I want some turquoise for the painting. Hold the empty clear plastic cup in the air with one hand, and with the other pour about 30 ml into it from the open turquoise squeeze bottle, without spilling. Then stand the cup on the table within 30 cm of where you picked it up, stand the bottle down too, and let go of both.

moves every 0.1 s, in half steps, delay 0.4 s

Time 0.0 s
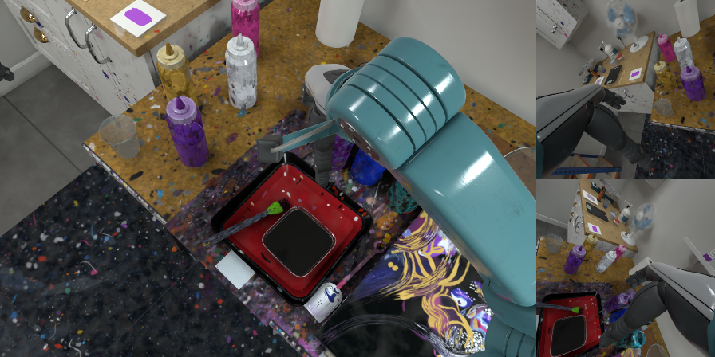C563 R519602319500600500495500600096t515488623i521606624m504606625e568592255 L408612336500600500505500400096t515512623i521394624m504394625e350592278

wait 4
R508504499502502504500 L499508502501498496500
R517508498505506507500 L500518503502496491500
R532516498507510513500 L501534506505494484500
R545522498509514517500 L501548508507492475500
R559528496512518523500 L500562510508490468500
R566532494514520527500 L498568512509488466500
R569534494516522528500 L499572514510488465500
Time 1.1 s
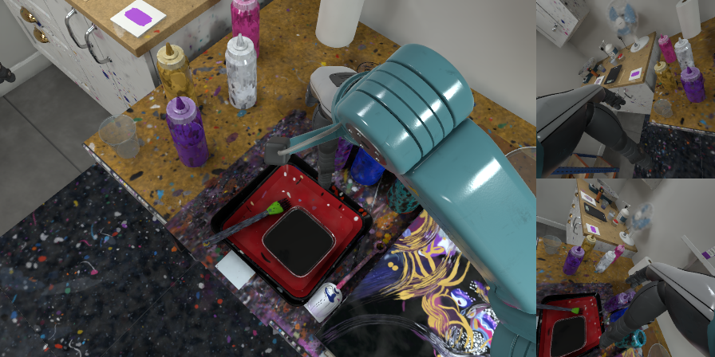C563 R521603319498600502497498600096t515488623i521606624m504606625e569593253 L408614336503600501507500400096t515512623i521394624m504394625e349594278

R569534494516522528500 L500576516510488465500
R568534495516522528500 L500582523509488463500e477564461
R568534495516522528500 L498588532510488462500
R569534494516522528500 L496594540512486463500
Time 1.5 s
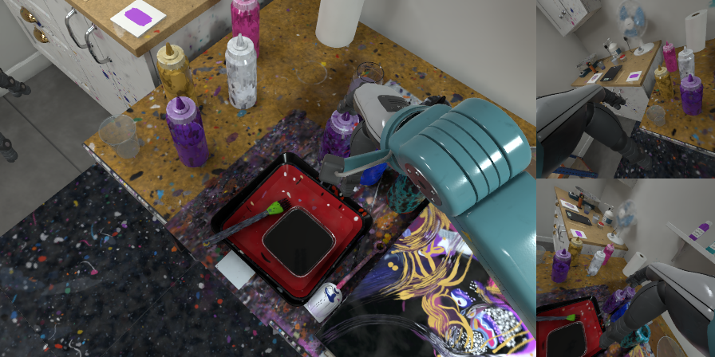C563 R531608319483598511509491599096t515488623i521606624m504606625e577592234 L409626339523597507514504401096t515512623i521394624m504394625e343605273

R568534495517522529500 L495600547510486465500
R567536497516522528500e494494459 L496602550509486463500
R567540497516522528500 L494604552510486462500
R564546500516522528500 L497604552512486463500
